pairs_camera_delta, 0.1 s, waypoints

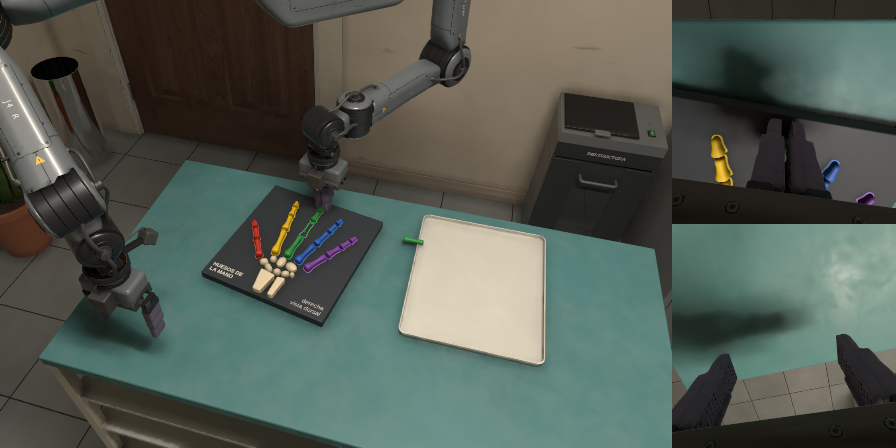R -357 166 952, 0 70 71, 95 23 -22, 94. L -28 -49 1245, -1 70 71, 90 32 -30, 8. Base. Camera 892, 0 -70 -72

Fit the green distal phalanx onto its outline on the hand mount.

R: position x=+0 y=+0 z=+0 rotation rx=+0.0 ry=-0.4 rz=-0.3 | L: position x=+3 y=+5 z=+9 rotation rx=+0.2 ry=-0.2 rz=-0.4 grip=-8 | base forward=+0 left=+0 turn_left=+0.0
